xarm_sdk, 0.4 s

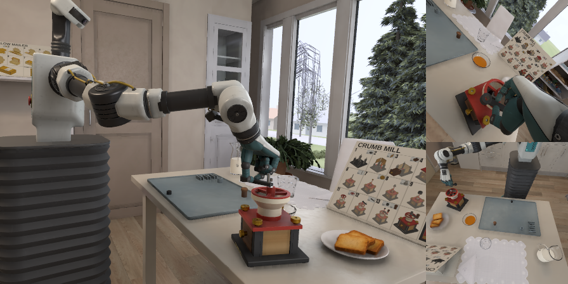R 395 -700 947, 0 2 -100, 98 19 0, 4, tips 16 31 108, 18 56 109, 7 45 63, -10 43 56, -22 42 51. Base. Camera -92 -1284 1143, 52 85 -12, 86 -52 3
arm.set_servo_cartesian([395.1, -699.9, 946.7, -180.0, -1.5, 100.9])
arm.set_gripper_position(34)
arm.move_thumb(16.4, 31.3, 107.5)
arm.move_index(18.5, 55.6, 108.7)
arm.move_middle(6.5, 44.8, 62.7)
arm.move_ring(-10.1, 43.2, 55.8)
arm.move_little(-22.0, 41.9, 51.1)
base.move(0.0, 0.0, 0.0)

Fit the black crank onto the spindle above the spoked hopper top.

arm.set_servo_cartesian([425.5, -721.4, 969.7, -180.0, -1.3, 83.7])
arm.set_gripper_position(0)
arm.move_thumb(15.8, 35.4, 103.5)
arm.move_index(21.5, 43.3, 100.3)
arm.move_ring(-10.2, 43.5, 55.5)
arm.move_little(-21.5, 41.5, 51.4)
base.move(0.1, 0.1, 0.0)
